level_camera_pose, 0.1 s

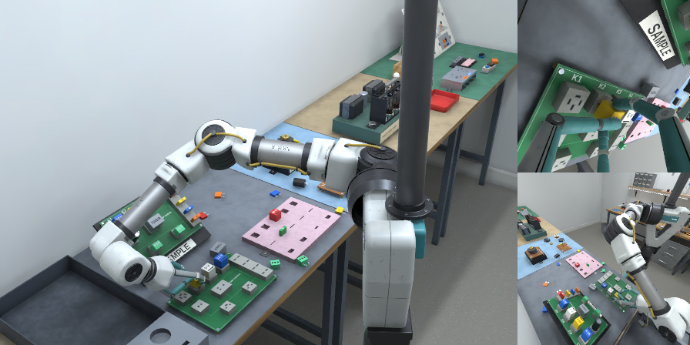R -193 1067 1212, 42 70 57, 42 -71 56, 28, tips 0 20 187, 18 10 204, -18 10 203. Base. Camera 1118, -1 52 86, 100 2 0
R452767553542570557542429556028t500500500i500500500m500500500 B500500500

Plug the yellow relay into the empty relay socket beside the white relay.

R452770553542570557542429557014t500490504i487495497m514495496
